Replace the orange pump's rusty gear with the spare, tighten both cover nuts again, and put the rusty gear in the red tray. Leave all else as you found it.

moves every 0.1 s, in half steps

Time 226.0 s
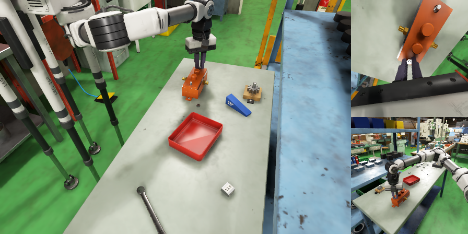C543 R526620454500600500407500462012e460555392

R500500500502392501500
R502500500500390502500
R502500500500390500500
R502500500502388500500e503530493
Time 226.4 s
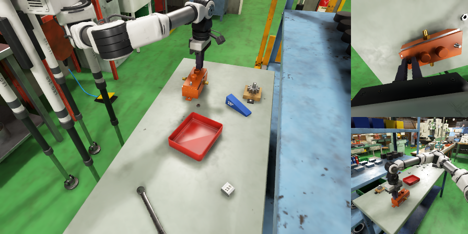C543 R526620454500600500463500407012e461560391

R502500500502388500500
R502500500500390500500
R502500500500390500500
R502500500502388500500
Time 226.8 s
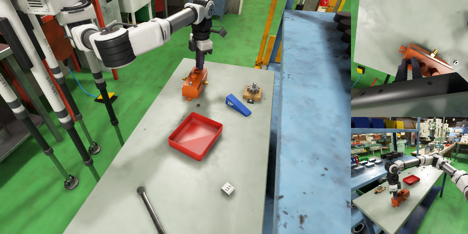C543 R526620454500600500543500410012e462565390

R502498500502388500500
R502498500500388500500
R502498500500388500500
R502498500500390502500e503526497
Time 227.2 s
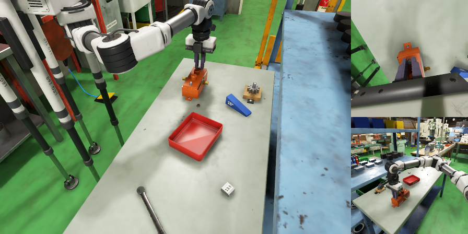C543 R525620454500600500596500471012e462569389

R502500500502390501500
R502500500502388500500
R502500500500388500500
R502498500500390500500
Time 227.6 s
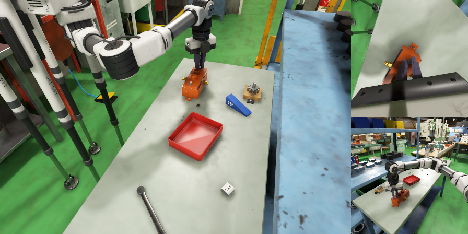C543 R525620454500600500586500550012e463573389

R502498500500390500500
R502498500502388500500
R502498500500388502500e500496500
R502498500500388502500e498480500
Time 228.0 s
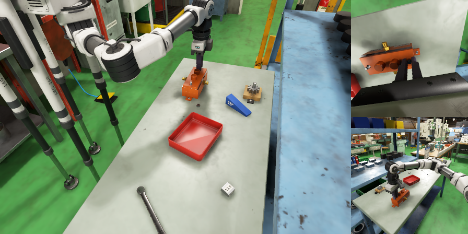C543 R525620454500600500522500598012e463574389

R502500500500390500500
R502500500502396500500
R502500500500408500510
R502500500500444500500
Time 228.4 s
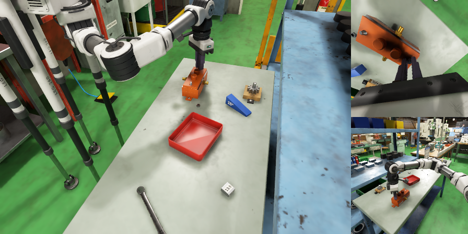C543 R525620454500600500449500586012e463574389

R502500500500480500500
hold
hold
hold
